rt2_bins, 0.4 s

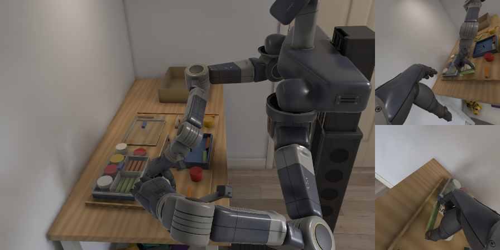R 477 196 68, 1 0 -100, 99 14 0, 54, tips 15 -1 125, 15 93 127, 7 44 67, -10 40 59, -21 40 54. L 403 439 248, 26 -31 -91, -59 70 -41, 96, tips 15 12 123, 21 -106 124, 4 -106 125, -13 -107 122, -28 -104 102. Base. Camera 230 926 788, 15 -84 -52, -99 -14 -6

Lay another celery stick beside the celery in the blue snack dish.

0 109 89 142 129 129 184 150 128 128 128 128 128 128 128 128 125 128 129 127 128 129 126 128 128 128 128 128 128 0 128 128 128 128 128 128 128 128 128 128 128 128 128 128 128 128 128 128
